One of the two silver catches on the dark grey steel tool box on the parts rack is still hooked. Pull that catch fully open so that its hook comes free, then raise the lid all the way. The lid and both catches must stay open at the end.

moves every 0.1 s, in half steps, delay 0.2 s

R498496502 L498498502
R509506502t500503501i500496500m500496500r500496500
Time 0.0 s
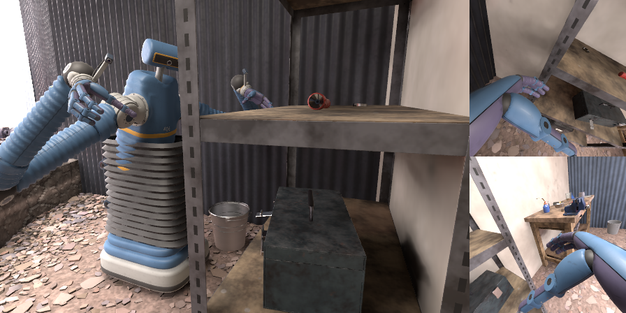C512 R426509416580556478478492403116t515473639i523611642m506611642r489611637e302569457 L525510577492548413406468491116t515527639i523389642m506389642r489389637e534552714

R525524501498498500500t500506502i500493500m500493500r500493500
R539536500495492505500t500509502i500490500m500490500r500490500
R545542499488484511500t500508502i500499500m500499500r500495500
R549544499482478514500t500517503i500494501m500497500r500496500
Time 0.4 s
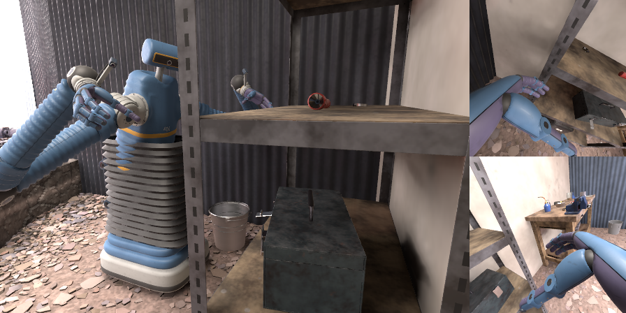C512 R430512416579557478480491402112t515478640i523605642m506605642r489606637e302569457 L525510577492548413406468491116t515527639i523389642m506389642r489389637e534552714

R553548500481474516500t500502500i500497500m500497500e486484501
R555548499481472516500t500504501i500496500m500497500r500498500
R556548497481472518500t500513501i499492500m500495500
R556548497481472518500t500499500i500499500m500499500
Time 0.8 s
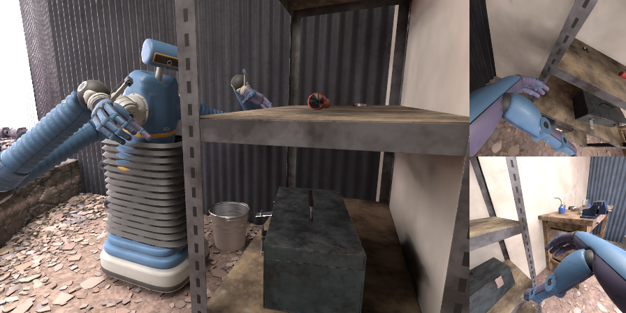C512 R440523415576563484498478402096t515489642i523599643m506601642r490600637e301568457 L525510577492548413406468491116t515527639i523389642m506389642r489389637e534552714

R558546497481472516500t500491498i500502500
R558546497481472516500m500501500e503458475
R558546495481472516500e508448470
R560544492481472516500
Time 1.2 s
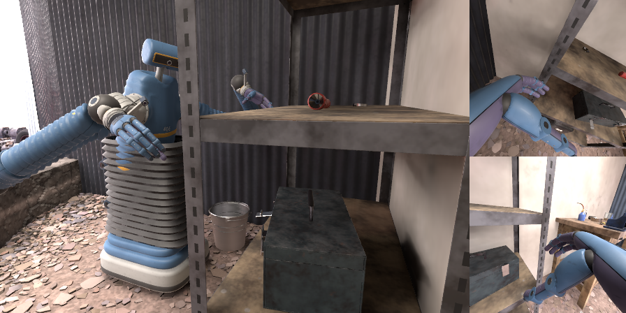C512 R453535414570571490521466408096t515487642i523598643m506599642r490600637e300562454 L525510577492548413406468491116t515527639i523389642m506389642r489389637e534552714

R560544492479472516500
R562544492479472516500
R561544490481472518500
R561542488481472518500
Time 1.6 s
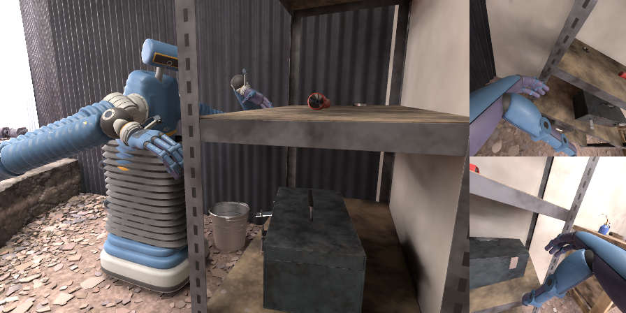C512 R465546413562578493544457421100t515484641i523598643m506599642r490600637e303551448 L525510577492548413406468490116t515527639i523389642m506389642r489389637e534552714

R560542486481472516500e548410454
R560542484481472516500e554404455
R560540482481472516500
R557538480481474516500
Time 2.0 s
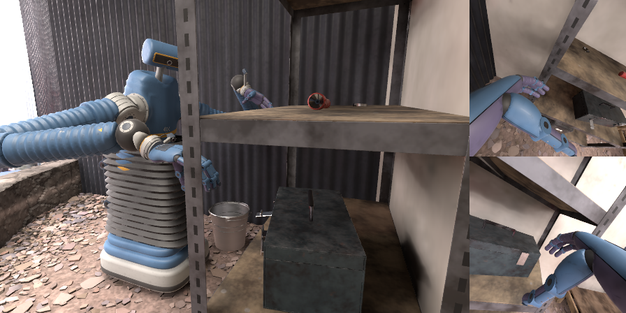C512 R479557409553585493565455439100t515484641i523598643m506599642r490600637e311534438 L525510577492548413406468491116t515527639i523389642m506389642r489389637e534552714

R555534481483476516500e576402462
R549528482484478513500e576412471
R541524482486480511500e571426476
R532516486488484511500e564436483
